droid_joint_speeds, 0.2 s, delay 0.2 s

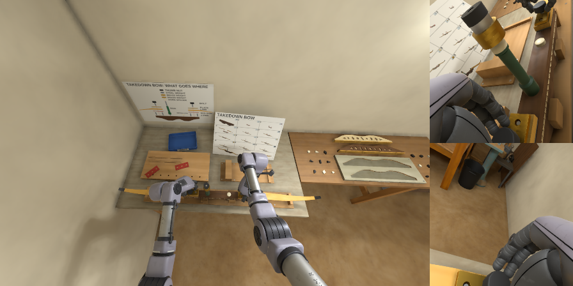R joints 31 -8 48 11 -112 -149, 441 -173 116, 0 0 -100, -92 40 0, 36, tips 16 21 124, 23 72 125, 5 72 125, -11 40 61, -27 37 55. L joints 3 -8 90 22 -71 -56, 454 136 116, 0 0 -100, -62 79 0, 36, tips 15 -21 125, 23 -72 126, 5 -71 125, -11 -40 61, -27 -38 56. Torso joints 719. Base. Head 0 58. Camera 229 0 968, 53 0 -85, 0 -100 0

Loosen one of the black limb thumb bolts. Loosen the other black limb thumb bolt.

[-0.62, 0.29, 1.09, 0.88, 0.58, 1.93, 0.59, 0.000, 0.000, 0.000, 0.000, 0.000, 0.000, 0.000, 0.000, 0.000, 0.000, -0.001, 0.008, 0.000, 0.000, 0.000, 0.68, 0.05, -0.88, 0.21, -1.01, -1.74, 0.59, 0.000, 0.000, 0.000, 0.000, 0.000, 0.000, 0.000, -0.002, 0.005, 0.001, 0.000, 0.008, 0.000, 0.000, 0.000, 0.000, 0.000, 0.000, 0.00, 0.00, 0.00]
